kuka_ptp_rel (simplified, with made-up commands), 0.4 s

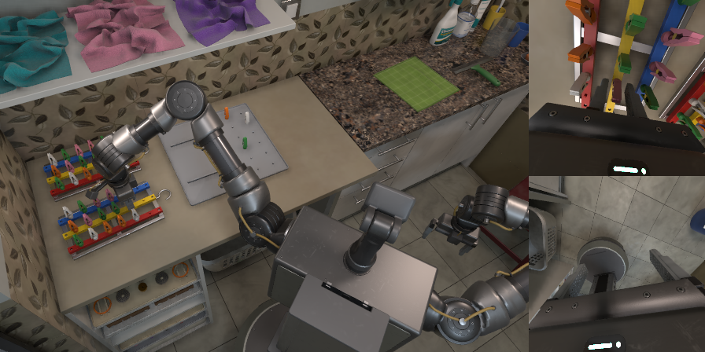R joints 113 40 -95 138 -84 19 -172, 387 -244 882, 0 0 -100, 0 -100 0, 110. L joints 150 46 60 106 58 30 -112, -1 702 911, 0 0 -100, 51 86 0, 30. Torso joints 573. Base. Camera -390 67 1977, 53 23 -81, 47 -88 6

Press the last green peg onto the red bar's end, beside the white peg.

R: PTP_REL {A1 0.00, A2 0.10, A3 -0.01, A4 0.01, A5 0.00, A6 -0.01, A7 -0.09}
L: PTP_REL {A1 1.76, A2 -3.48, A3 -3.39, A4 -1.43, A5 2.22, A6 4.77, A7 1.75}
